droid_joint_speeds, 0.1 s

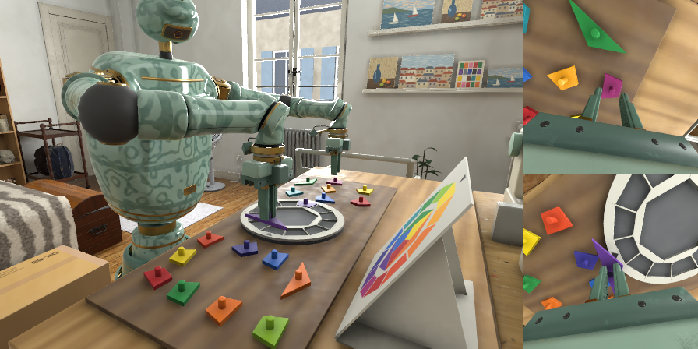R joints 97 35 -92 103 119 -105 -62, 498 -147 880, 0 -1 -100, 30 95 -1, 11. L joints 80 62 -73 96 115 -108 67, 515 371 859, 0 -1 -100, 0 100 -1, 32. Torso joints 253. Base. Camera 782 -724 1143, -44 86 -26, 89 46 -1

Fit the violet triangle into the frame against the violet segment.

[0.03, -0.91, -0.03, -0.55, 0.03, -0.04, 0.11, 1.00, 0.00, 0.00, 0.00, -0.01, 0.00, 0.00, -0.01, 0.71, 0.000, 0.000, 0.000, 0.00]
